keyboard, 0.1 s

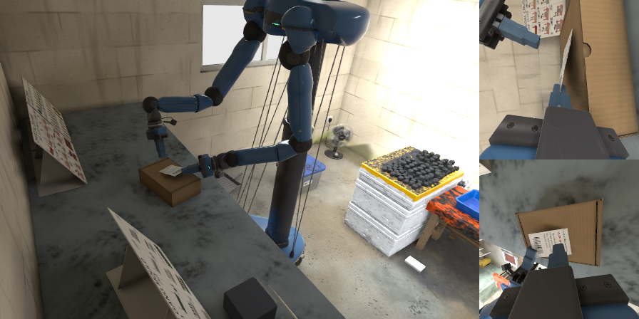R -294 748 1219, 24 91 -34, -70 41 59, 0. L -186 792 1163, -94 17 -31, 21 97 -11, 0. Base. Camera 1739, 4 52 85, 100 -8 0

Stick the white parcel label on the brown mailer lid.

R> d1 f17 s2 L> f2 x1
